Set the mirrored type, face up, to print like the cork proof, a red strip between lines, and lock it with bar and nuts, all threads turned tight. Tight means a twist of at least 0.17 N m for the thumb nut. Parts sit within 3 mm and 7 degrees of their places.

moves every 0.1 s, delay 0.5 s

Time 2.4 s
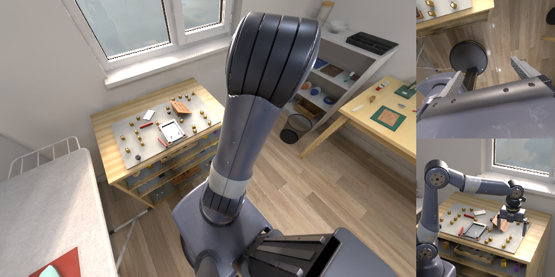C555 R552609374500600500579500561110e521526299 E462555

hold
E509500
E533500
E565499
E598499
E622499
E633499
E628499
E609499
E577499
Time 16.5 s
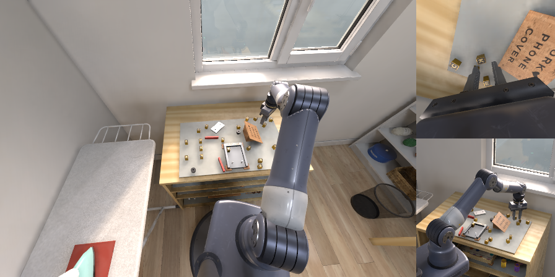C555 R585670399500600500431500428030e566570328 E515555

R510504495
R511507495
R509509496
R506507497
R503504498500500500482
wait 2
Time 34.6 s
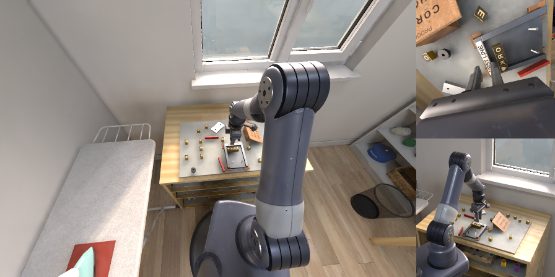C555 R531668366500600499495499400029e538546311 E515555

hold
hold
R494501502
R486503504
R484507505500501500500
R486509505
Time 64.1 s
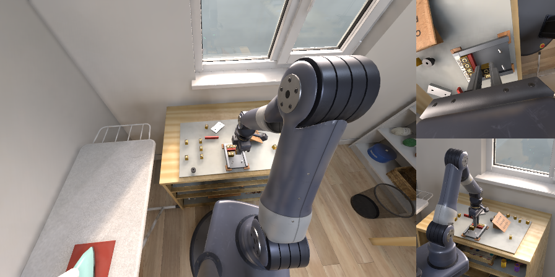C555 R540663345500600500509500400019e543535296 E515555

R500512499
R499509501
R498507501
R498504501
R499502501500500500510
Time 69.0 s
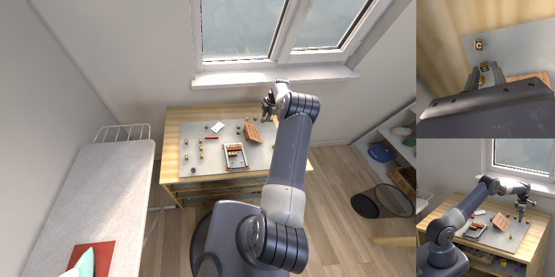C555 R590673407500600500520500402030e569581333 E515555

R500498499
R500494499500500500491
R499489498
R495482492
R489477484
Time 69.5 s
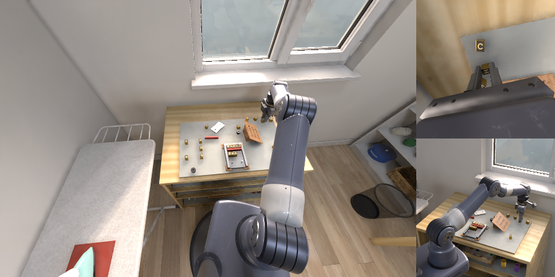C555 R590675408500600500520500402019e569582333 E515555

R479475470500501500500
R469479457500502500500
R464481451500503500500
R464483449499503500500
R464484448499503500500
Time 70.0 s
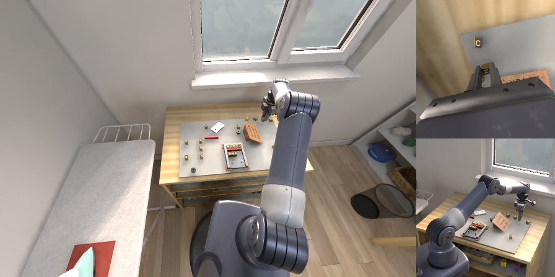C555 R587668405500600500520500402019e567574330 E515555

R463485448
R463485448499502501500
R464485449499503501500
R463486448500503500500
R464492450500503500500
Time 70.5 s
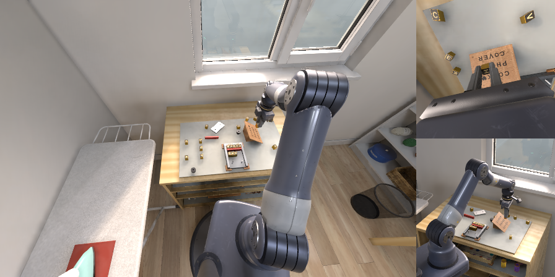C555 R569658380501600500515500401019e557548313 E515555

R472511460
R482530473499501501500
R491532486
R497522496
R500511499
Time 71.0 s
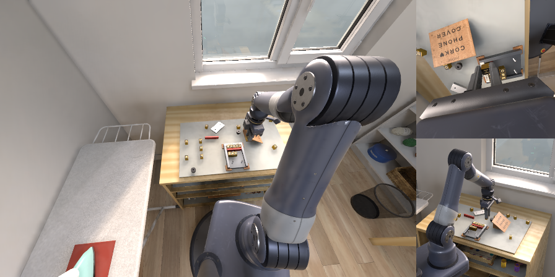C555 R549651353501600501511501401019e547533292 E515555

hold
hold
hold
R500506500
R501512500
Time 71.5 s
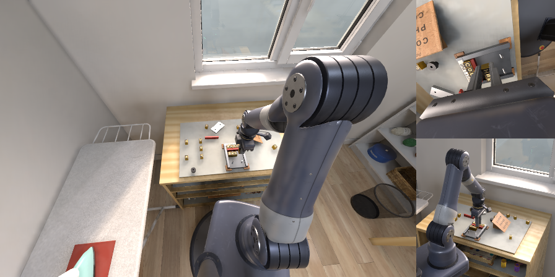C555 R544664345500600500510500400019e545535296 E515555

R500513500
R499511500
R498509500
R498507501
R499504501
R500502500500500500510
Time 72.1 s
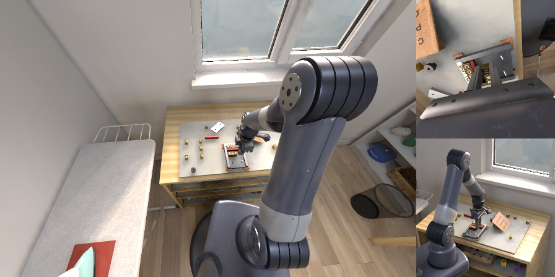C555 R544667346500600500510500400019e545538300 E515555

R500501500500500500504
hold
hold
hold
hold
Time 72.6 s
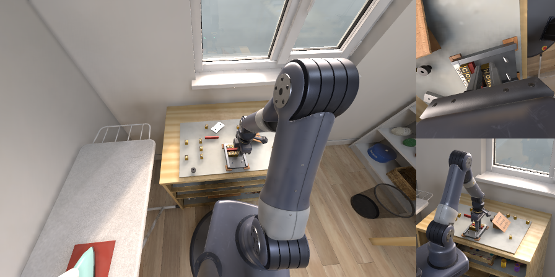C555 R543671346500600500510500400019e544540303 E515555

R501493499
R499488500500501500500
R493488508500503500500
R485491519500505500500
R475497534500508500500
R467502544500510500507
R461504550500512500500
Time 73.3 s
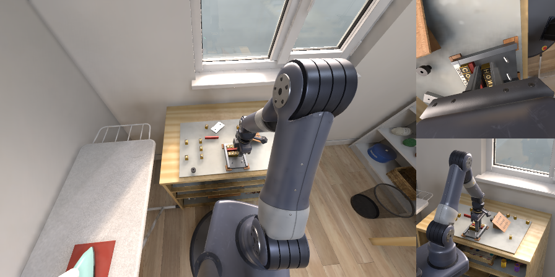C555 R543670346500600500510500400023e544538301 E515555

R460503552500513500500
R460503552501513500500
R462504550501512500500
R468503541501510501500
R476502531501507501500
